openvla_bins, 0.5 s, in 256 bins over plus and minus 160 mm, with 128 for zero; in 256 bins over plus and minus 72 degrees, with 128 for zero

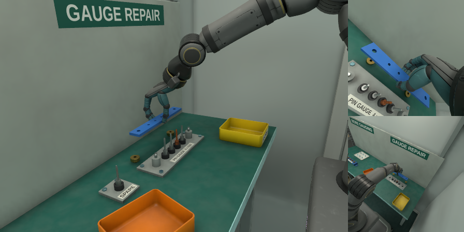R -46 6 696, 4 94 35, -86 -15 49, 28, tips 13 19 105, 20 59 106, 6 59 105. Base. Camera 1142, -3 -94 -35

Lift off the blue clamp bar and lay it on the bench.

124 172 149 128 128 128 41 128 128 128 128 128 128 128 128 128 128 128 128
